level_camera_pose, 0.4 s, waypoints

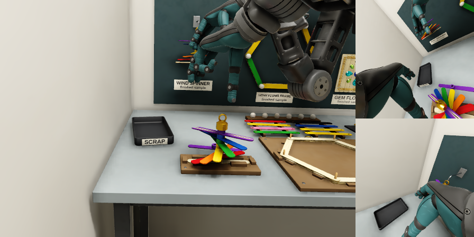R 88 32 799, -28 92 -27, -69 0 73, 96, tips 15 -12 123, 21 106 124, 4 106 125, -13 107 122. L 78 107 565, -20 98 8, 59 18 -79, 96, tips 15 12 123, 24 -105 124, 6 -106 125, -10 -40 66. Camera 300, 1 31 95, 100 -3 0
R522508450472592473431500573096t500500500i500500500m500500500r500500500 L519527391480598508559518421096t500500500i500500500m500500500r500500500

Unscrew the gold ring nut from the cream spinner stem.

L527532392500600500563500422096
